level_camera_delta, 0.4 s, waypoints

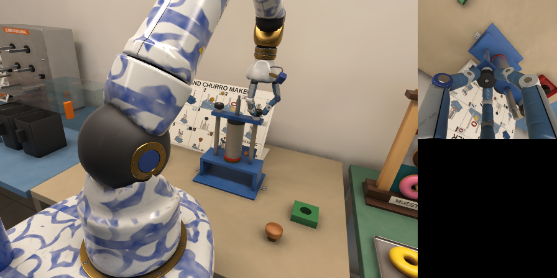R 158 241 712, 0 100 0, -98 0 18, 25, tips 0 -21 146, 17 10 146, -18 11 146. Base. Camera 511, 2 44 90, 100 -5 0

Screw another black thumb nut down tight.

R499499499499612500485t500509496i489493495m513490493 B500500500
